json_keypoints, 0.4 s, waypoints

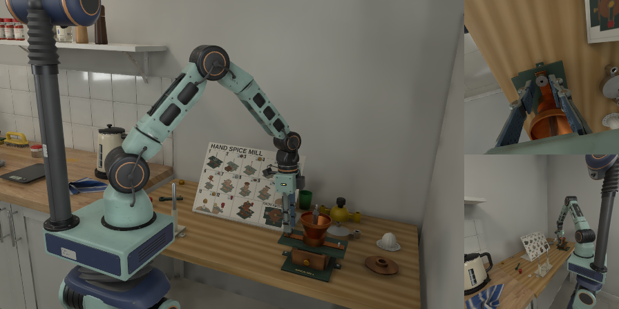R 392 -361 118, 1 -10 -99, 100 0 1, 33. Base. Camera -745 -656 706, 87 39 -29, 42 -91 3
{"arm": {"points": [390.9, -348.5, 237.5, 365.0, -360.7, 118.0, 418.4, -360.9, 118.4]}, "base": [0.0, 0.0, 0.000]}

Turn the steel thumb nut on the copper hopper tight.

{"arm": {"points": [391.1, -347.9, 237.7, 366.5, -367.5, 118.9, 417.9, -352.9, 117.9]}, "base": [0.1, 0.0, 0.000]}
